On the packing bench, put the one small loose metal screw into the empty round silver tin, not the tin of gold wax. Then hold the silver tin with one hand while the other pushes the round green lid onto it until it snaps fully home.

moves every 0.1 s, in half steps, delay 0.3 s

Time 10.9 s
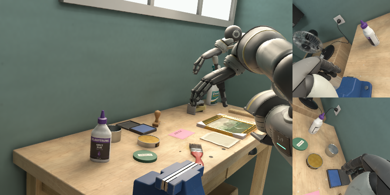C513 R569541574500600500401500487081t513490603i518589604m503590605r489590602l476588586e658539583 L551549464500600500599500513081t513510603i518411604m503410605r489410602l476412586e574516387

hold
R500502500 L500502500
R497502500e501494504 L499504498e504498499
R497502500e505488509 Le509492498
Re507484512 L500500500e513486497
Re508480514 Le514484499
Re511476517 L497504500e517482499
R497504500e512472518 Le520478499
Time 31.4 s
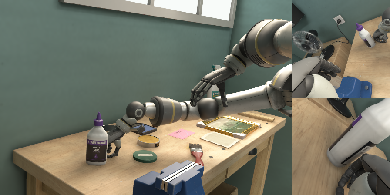C513 R476621508500600500411500454000t514532591i516544591m505536562r491534556l482533550e570575547 L551549464500600500599500513081t513510603i518411604m503410605r489410602l476412586e588499388

R501500502r500500497
R501494502m500500497l501500498
R500486500m500500497r500500498l500500498
R498480501r500500498l500500498
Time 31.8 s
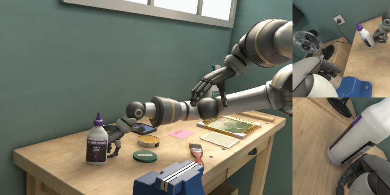C513 R476621508500600500411500454000t515533590i516544591m505536561r491534554l482533549e570575547 L551549464500600500599500513081t513510603i518411604m503410605r489410602l476412586e588499388

R501468504m500500497r500500498l500500498
R502452506
R503442510m500501498r500501498l500501498
R507440515
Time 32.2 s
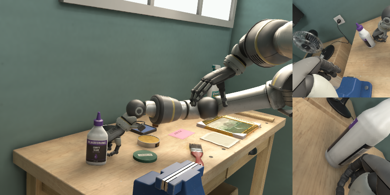C513 R476619509500600500411500454000t515533590i516543592m505536557r492534552l482533547e570574548 L551549464500600500599500513081t513510603i518411604m503410605r489410602l476412586e588499388

R506452513
R503478508
Rr500501499l500501499
hold
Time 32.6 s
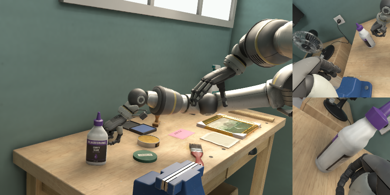C513 R477607511500600500411500454000t515533590i516543592m505537555r492534550l482534545e570570552 L551549464500600500599500513081t513510603i518411604m503410605r489410602l476412586e588499388

hold
R499494511500502500500
R496488524500504500500e503486513
R492488547500506500500
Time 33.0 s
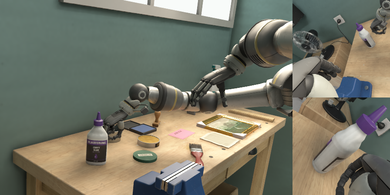C513 R478604512500600500411500454000t515533590i516543592m505537554r492535548l482535544e570569553 L551549464500600500599500513081t513510603i518411604m503410605r489410602l476412586e588499388

R491492569500510500500
R489496583500512500500
R487500590500514500500
R487500590500514500500
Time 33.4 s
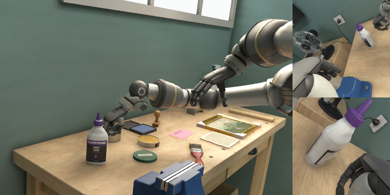C513 R477602519500600500410500457000t515533590i516543592m505537554r492535548l482535544e570567555 L551549464500600500599500513081t513510603i518411604m503410605r489410602l476412586e588499388

R487500590500514500500
R488502584500512500500
R489506576500510500500
R492510555500508500500
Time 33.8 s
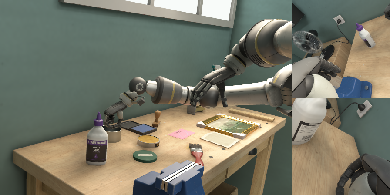C513 R474602539500600500406500467000t515533590i516543592m505537554r492535548l482535544e572565559 L551549464500600500599500513081t513510603i518411604m503410605r489410602l476412586e588499388

R495514532501506502500
R498510514
hold
R500500500
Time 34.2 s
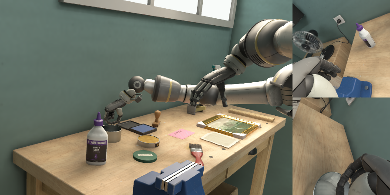C513 R472603553500600499404500474000t515533590i516543592m505537554r492535548l482535544e572563560 L551549464500600500599500513081t513510603i518411604m503410605r489410602l476412586e588499388

hold
R500502500
R500514500
R498528501
R498536501
R500538500i500496497
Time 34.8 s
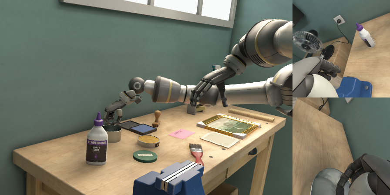C513 R472604554499600500403499474000t515533590i516543592m505537554r492535548l482535544e572564560 L551549464500600500599500513081t513510603i518411604m503410605r489410602l476412586e588499388

R500532500
R501524502
hold
R500504500
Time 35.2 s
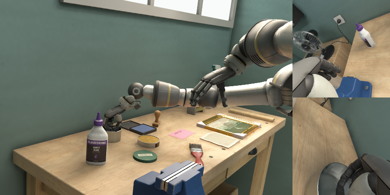C513 R472611554500600500403500474000t515533590i516543591m505537554r492535548l482535544e572566558 L551549464500600500599500513081t513510603i518411604m503410605r489410602l476412586e588499388

hold
hold
Rt500502499i501497498
Rt500501500i500499499
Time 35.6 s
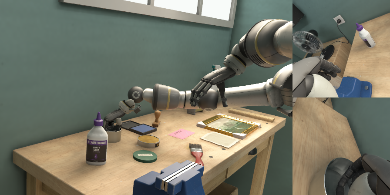C513 R472615554499600500403500474000t515533590i516543591m505537554r492535548l482535544e572567557 L551549464500600500599500513081t513510603i518411604m503410605r489410602l476412586e588499388

Rt500499500i500501500
hold
Rt500498500i500501500
Rt500496500i499505500m500500502r500500502l500499502
